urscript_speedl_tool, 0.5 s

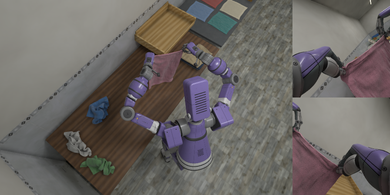R 313 1091 903, -39 77 51, -48 -64 60, 0, tips 17 37 125, 21 50 126, 8 50 127, -13 47 122. L 63 1091 823, 8 77 64, -10 64 -76, 0, tips 16 -41 125, 22 -53 126, 2 -48 126, -12 -47 122. Base. Camera 1583, 2 91 41, 100 -2 0

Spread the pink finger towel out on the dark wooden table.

speedl(in_tool([0.000, 0.000, 0.000, 0.00, 0.00, 0.00]), a=5) # right
rq_move(255) # right
set_thumb([0.000, 0.000, 0.000]) # right
set_index([0.000, 0.000, 0.000]) # right
set_middle([0.000, 0.000, 0.000]) # right
set_ring([0.000, 0.000, 0.000]) # right
speedl(in_tool([0.000, 0.000, 0.000, 0.00, 0.00, 0.00]), a=5) # left
rq_move(255) # left
set_thumb([0.000, 0.000, 0.000]) # left
set_index([0.000, 0.000, 0.000]) # left
set_middle([0.000, 0.000, 0.000]) # left
set_ring([0.000, 0.000, 0.000]) # left
set_base([0.002, -0.023, 0.087])
